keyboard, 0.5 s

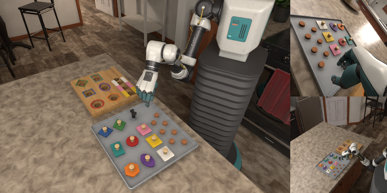R 14 592 676, -1 100 0, -38 0 -93, 18, tips 15 24 124, 15 70 125, 6 43 74, -10 40 66, -22 39 59. Base. Camera 662, -1 64 77, 100 1 0

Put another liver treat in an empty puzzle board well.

> d23 f21 s20 q7 x1
